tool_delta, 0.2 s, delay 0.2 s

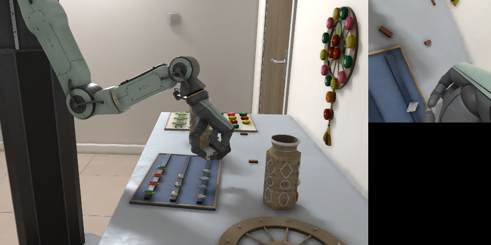R 69 375 890, -20 90 -39, 96 27 13, 2, tips 22 40 129, 25 69 131, 8 54 76, -14 51 68. Camera 431, 0 29 96, 100 -1 0

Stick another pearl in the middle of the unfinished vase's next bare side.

R470547488510468495498t501506497i501495497m500500500r500500500
